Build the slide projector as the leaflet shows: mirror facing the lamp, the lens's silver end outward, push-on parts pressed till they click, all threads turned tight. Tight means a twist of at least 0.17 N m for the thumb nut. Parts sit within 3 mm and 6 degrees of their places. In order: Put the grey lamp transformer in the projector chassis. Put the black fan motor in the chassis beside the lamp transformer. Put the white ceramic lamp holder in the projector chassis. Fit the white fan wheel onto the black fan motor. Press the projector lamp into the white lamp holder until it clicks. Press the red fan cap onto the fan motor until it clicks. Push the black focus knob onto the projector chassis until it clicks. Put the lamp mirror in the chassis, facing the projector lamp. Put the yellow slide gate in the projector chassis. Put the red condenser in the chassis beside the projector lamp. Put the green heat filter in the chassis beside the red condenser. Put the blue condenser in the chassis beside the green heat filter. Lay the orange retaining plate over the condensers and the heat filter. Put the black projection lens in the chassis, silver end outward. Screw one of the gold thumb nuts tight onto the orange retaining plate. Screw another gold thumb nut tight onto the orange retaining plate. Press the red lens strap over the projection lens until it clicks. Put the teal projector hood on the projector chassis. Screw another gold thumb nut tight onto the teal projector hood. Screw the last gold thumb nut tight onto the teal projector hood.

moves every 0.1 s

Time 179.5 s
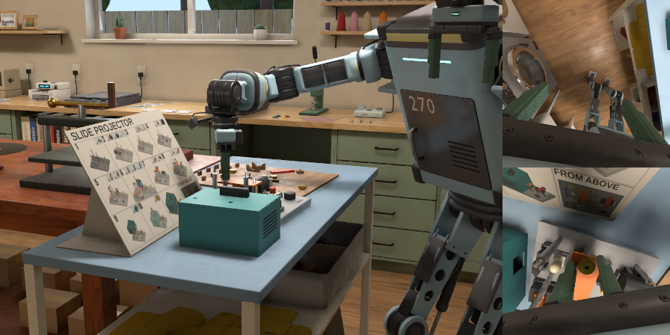C512 R480595653499600500480500598032e518540721 L593522544500600500444500583110e655498508

R500500500500447500500
R500500500500459500500e498494501
R500500500500479500500
hold
hold
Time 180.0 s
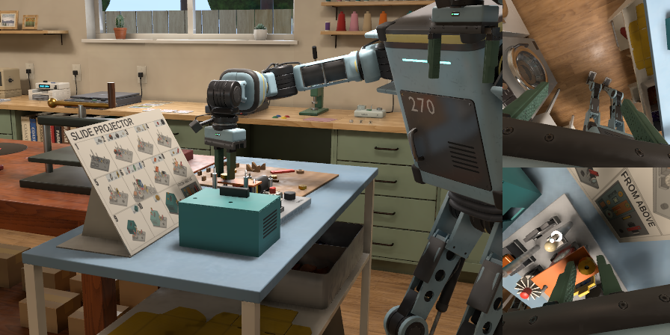C512 R480595654499600500430499571032e518538721 L593522544500600500444500583110e655499508

hold
R500500500500500500468
hold
hold
hold
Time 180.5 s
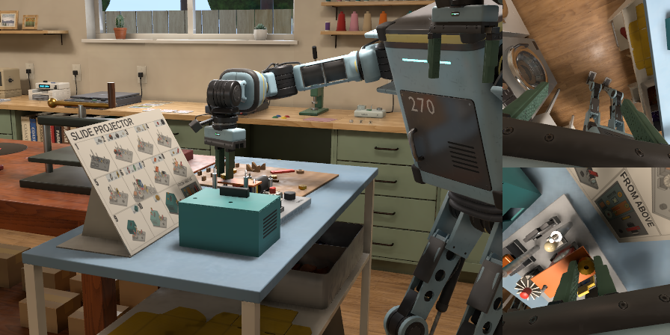C512 R480595654499600500430499571024e518538721 L593522544500600500444500583110e655499508

R501500499500512500500
R501500499500533500500
R501500499500548500500
R501500499500552500500
R501500499500553500500
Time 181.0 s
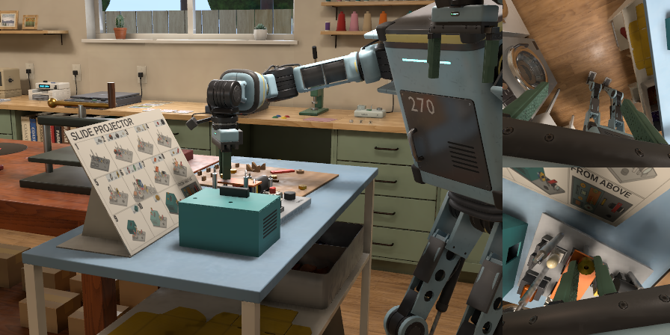C512 R479595654499600500482500598024e518540721 L593522544500600500444500583110e655499508

R501500499500554500500
R501500499500554500500e501502499
R501500499500553500500
R501500499500553500500
R501500499500554500500
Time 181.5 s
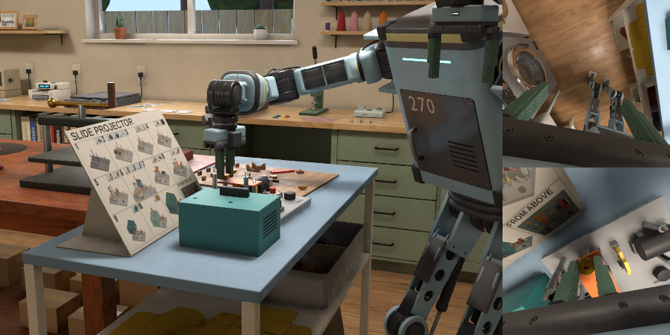C512 R480595654499600500571501570024e519542720 L593522544500600500444500583110e655498508

R501500499500554500500
R501500499500553500500
R501500499500553500500e501504499
R500500499499553500500
R500500499499554500500
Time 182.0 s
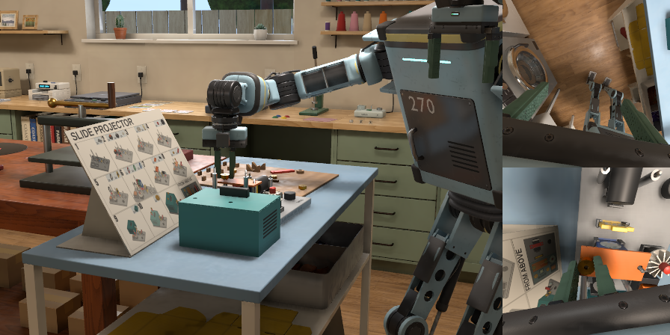C512 R480595654499600500598501480024e520545720 L593522544500600500444500583110e655498508

R500500499500554500500
R500500499500553500500
R500500499499553500500e501504499
R500500499499553500500
R500500499499553500500
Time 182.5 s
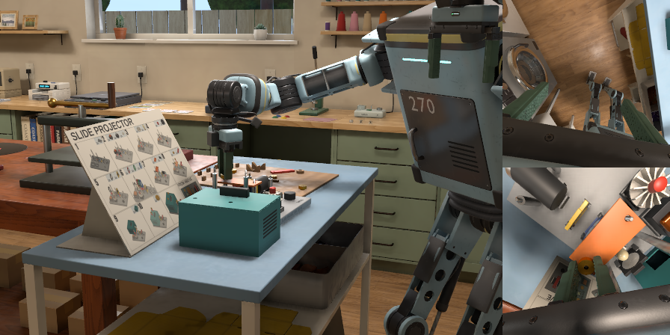C512 R480595654499600500546501411024e520548719 L593522544500600500444500583110e655498508

R500500499499553500500
R500500499499553500500
R500500499499553500500
R500500499499553500500e502506498
R500500499499553500500
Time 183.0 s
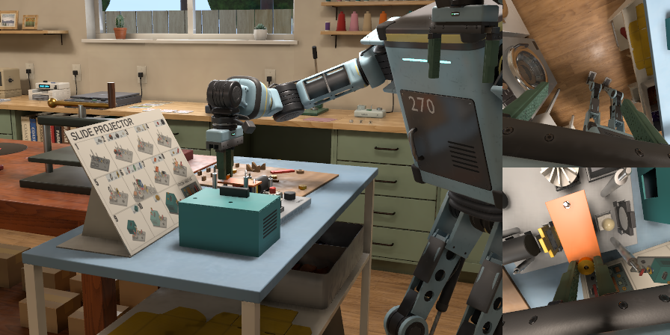C512 R480595654499600501444500417024e522553717 L593522544500600500444500583110e655498508

R500500499499553500500
R500500499499553500500
R500500500500553500500
R500500500500553501500
R500500500500553501500e503508496
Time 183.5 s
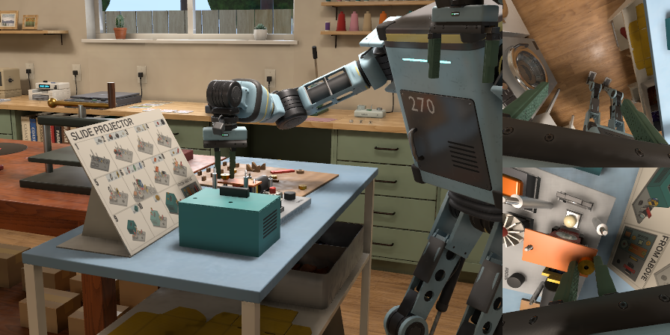C512 R480595654499600500400499490024e524558714 L593522544500600500444500583110e655498508

R500500500500541500500
R500500500500520500500
hold
hold
R500500500500500500510
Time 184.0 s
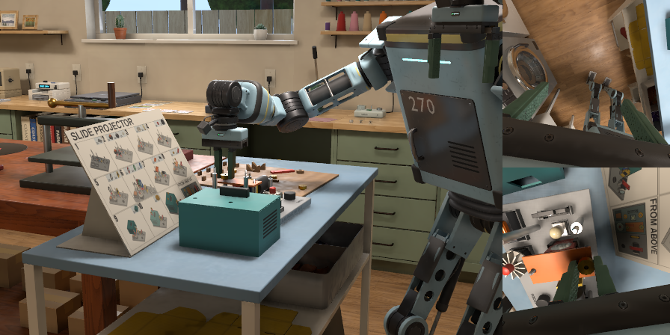C512 R480595654499600500407499537024e524559714 L593522544500600500444500583110e655498508

R500500500500500500508
hold
hold
R500500500500497500500
R500500500500478500500
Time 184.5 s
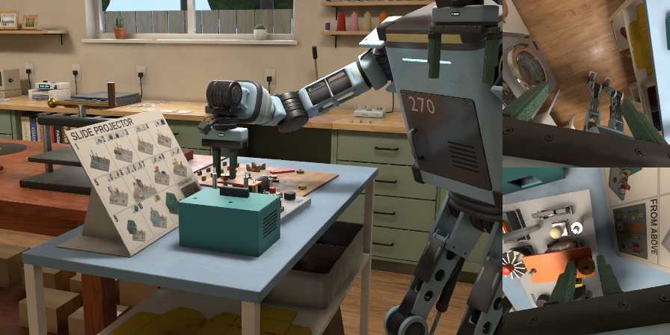C512 R480595654499600500406499535032e524559714 L593522544500600500444500583110e655498508

R500500500500458501500
R500500500500449501500
R500500500500447500500e496488506
R500500500500447499500
R500499500500447500500
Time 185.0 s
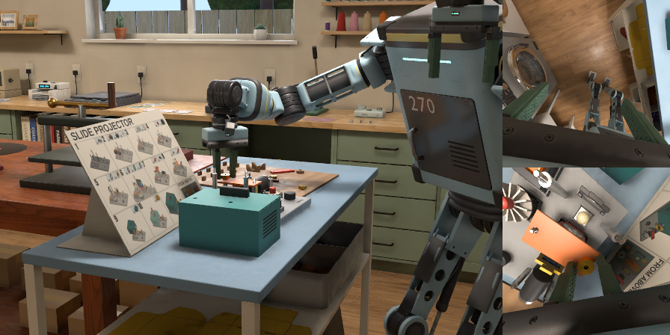C512 R480595654499600500413499450032e523554716 L593522544500600500444500583110e655498508

R501501500500447500500
R500499500500447500500
R500500500500447500500
R500500500500447500500e496490504
R500500500500447500500
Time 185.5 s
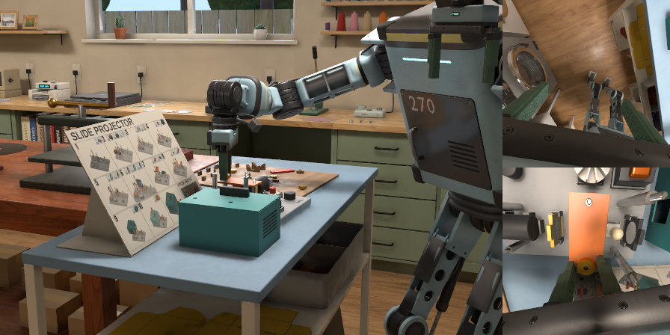C512 R480595653499600500493500400032e521551718 L593522544500600500444500583110e655498508

R500500500500447500500
R500500499500447500500
R500500500500447500500
R500499500500447500500
R500499500500447500500e497491502
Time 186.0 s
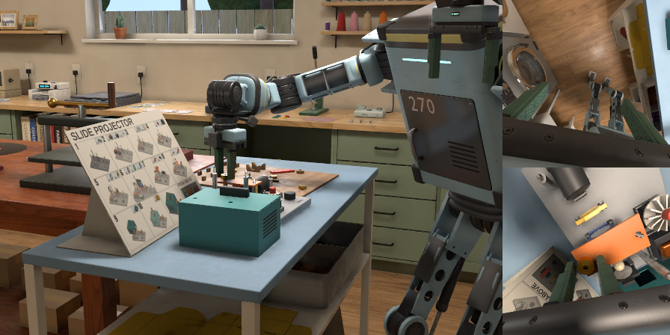C512 R480595653499600500579501439032e520547719 L593522544500600500444500583110e655498508

R500500500500447501500
R499500501500447501500
R500500500500447500500
R500500500501447500500
R500500500501447500500
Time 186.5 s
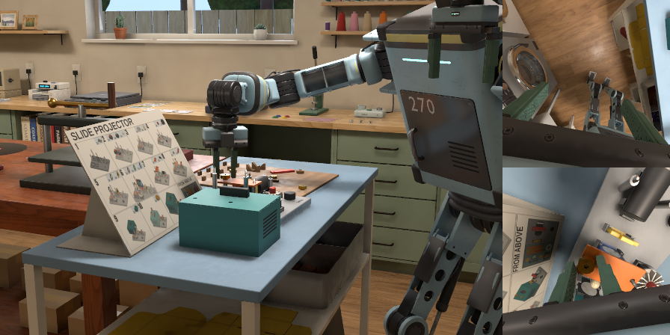C512 R480595653499600500598501522032e519544720 L593522544500600500444500583110e655498508

R500500500500446500500e498492501
R500500500500447500500
R500500500500447500500
R501501500500447500500
R500499500500447500500
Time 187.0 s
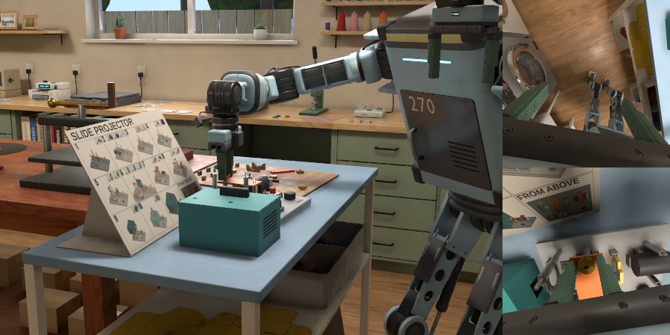C512 R480595654499600500526500596032e518541720 L593522544500600500444500583110e655498508

R500499500500447500500
R499500500500447500500e499493501
R499501500500447500500
R500500500500450500500
R501500500500468500500
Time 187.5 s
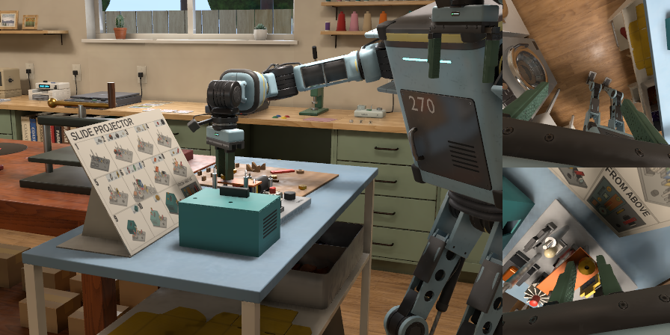C512 R480595653499600500436499577032e518539721 L593522544500600500444500583110e655498508

hold
hold
R500500500500500500500
hold
R500500500500500500468
hold
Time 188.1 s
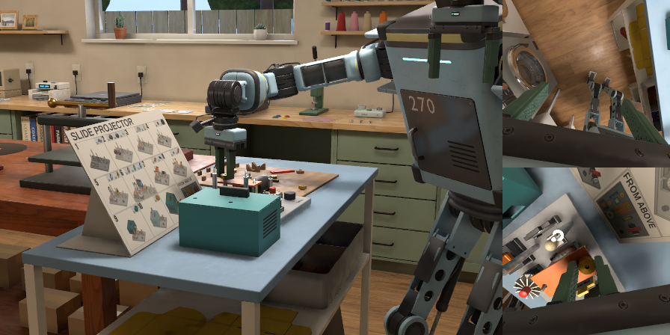C512 R480595653499600500428499569026e518539721 L593522544500600500444500583110e655498508

hold
hold
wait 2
R500500499500522500500
R500500499500545500500
R500500499499554500500e500502500
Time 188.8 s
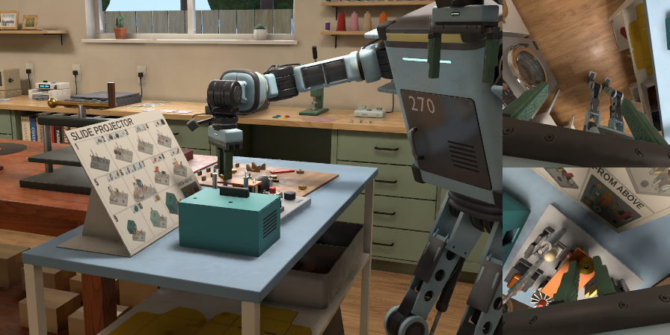C512 R480595654499600500462499593022e518540721 L593522544500600500444500583110e655498508

R500500499499554500500
R500500499500554500500
R500500499499554500500
R500500499499555500500
R500500499500555500500
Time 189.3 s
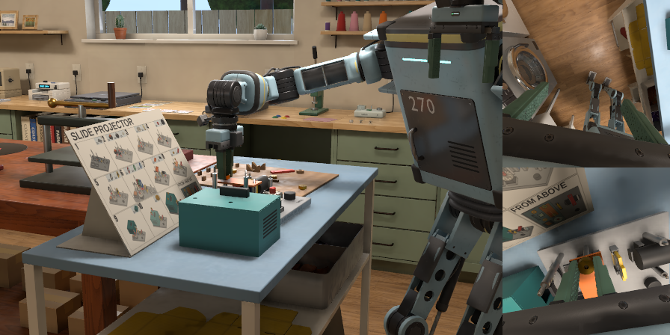C512 R480595654499600501558500582022e519542720 L593522544500600500444500583110e655498508

R500500499500554500500e501503500
R500500499499554500500
R500500499499554500500
R500500499500554500500
R500500499500554500500
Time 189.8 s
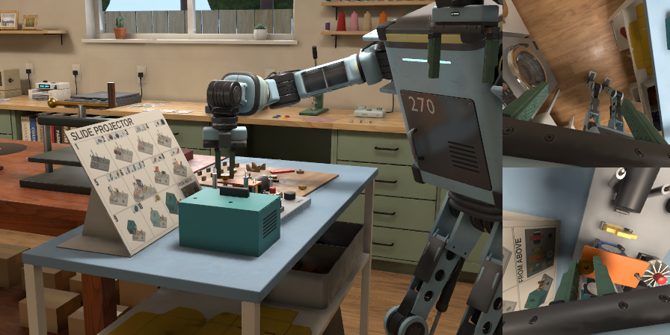C512 R480595654499600500600501506022e519545720 L593522544500600500444500583110e655498508

R500500499500555500500
R500500499500555500500e501504499
R500500499500554500500
R500500499500554500500
R500500499500554500500
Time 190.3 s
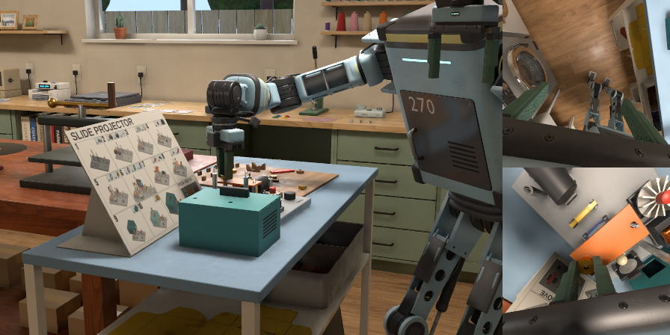C512 R480595654499600500550501413022e520548719 L593522544500600500444500583110e655499508

R500500499500554500500
R500500499500554500500e502505498
R500500499500554500500
R500500499500554500500
R500500499500549500500
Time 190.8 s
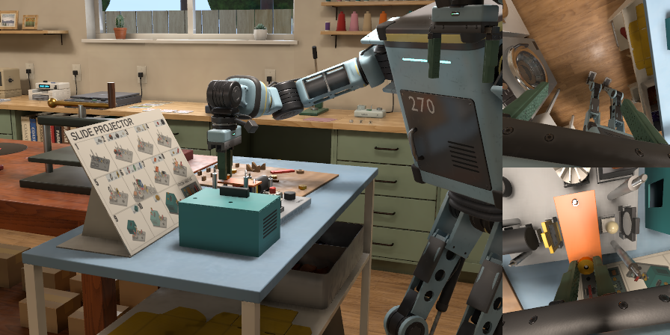C512 R480595654499600500456500410022e521551718 L593522544500600500444500583110e655498508

R500500499500543500500
R500500499500537500500
R500500499500532500500
R499500500500529500500
R499500500500528501500e501502500
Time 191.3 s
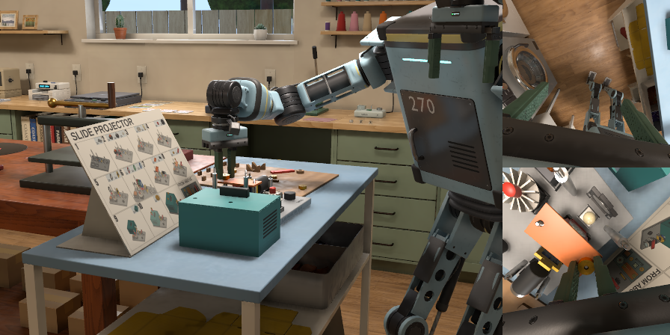C512 R480595654499600501416500446023e523555716 L593522544500600500444500583110e655498508

R499500500500518501500
R499500500499508500500
hold
R500500500500501500500
hold
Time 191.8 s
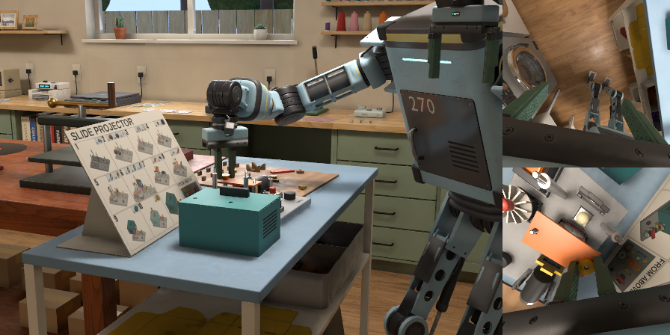C512 R480595654499600500408499460024e523555716 L593522544500600500444500583110e655498508

Re497492504
Re494483507
Re493480508
Re494479507
Re494479506
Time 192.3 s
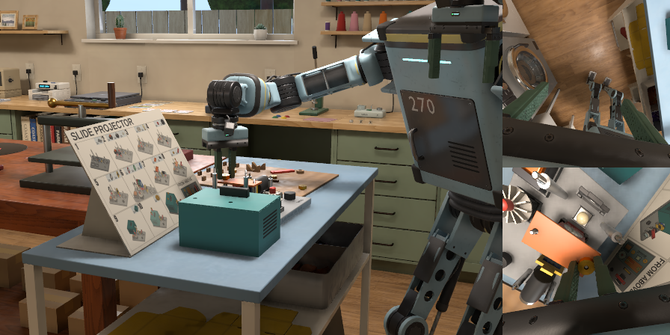C512 R480595654499600500408499460024e520547719 L593522544500600500444500583110e655498508

Re495479505
Re495480503
Re495480503
Re495479502
Re496479501
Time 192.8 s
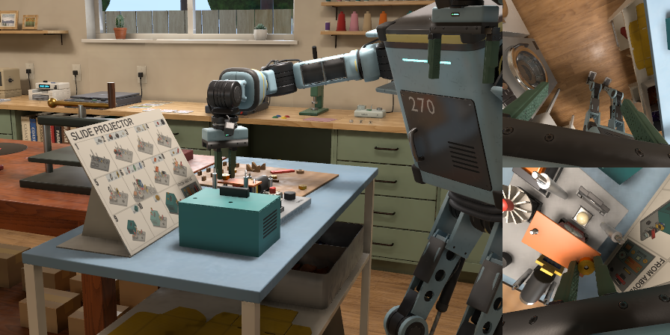C512 R480595654499600500408499460024e517536721 L593523544500600500444500583110e655499508

Re497480500
hold
hold
hold
R500500500500500500510
R500500500500500500508
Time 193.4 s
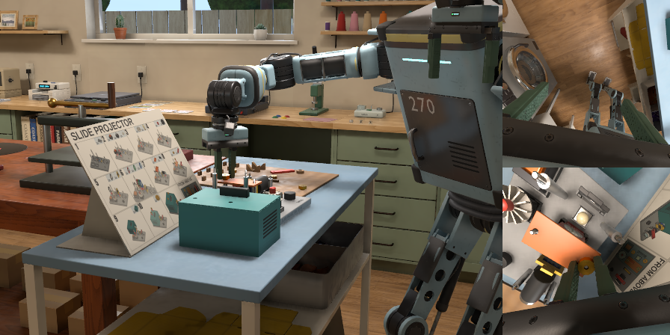C512 R480595654499600500408499460025e516531721 L593522544500600500444500583110e655498508

hold
hold
hold
R500493500
R500483501
R505479505500497500500e501488508
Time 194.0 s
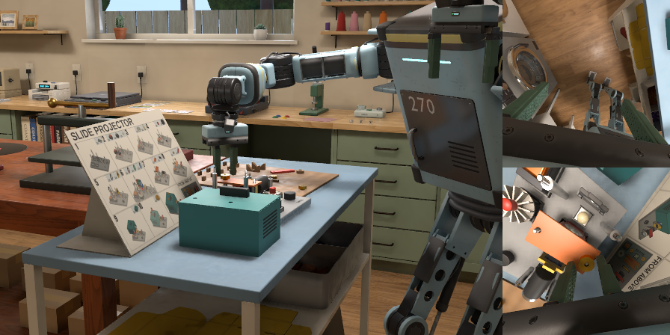C512 R480593654499600500408499460032e516530721 L593522544500600500444500583110e655498508

R511482511500493500500e503488515
R518489519500488500500
R524496526500484500500
R527501529500482500500
R529504530500481499500
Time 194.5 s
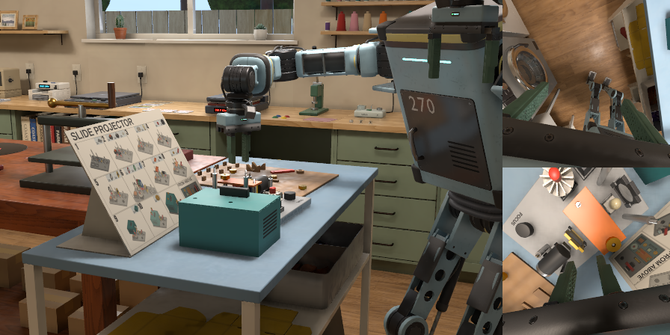C512 R490586664498600500420498440032e521527735 L593522544500600500444500583110e655498508

R529506530500481499500
R529507529500481500500
R529507529501481500500
R529508530501481499500
R528507530500481499500e523495530
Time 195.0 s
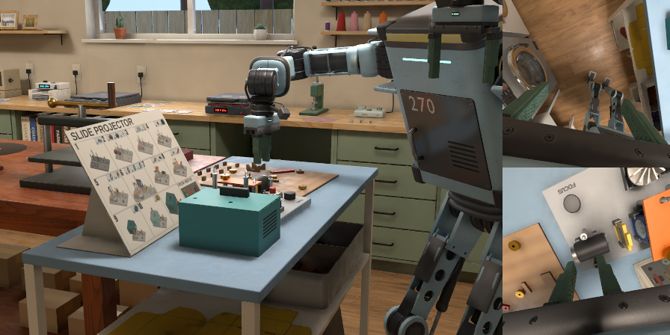C512 R505590680499600500446499416032e531527753 L593522544500600500444500583110e655498508

R528508530500481499500e525494530
R528508530500481500500
R529509530500482500500
R529511529500482499500
R529513529500481499500
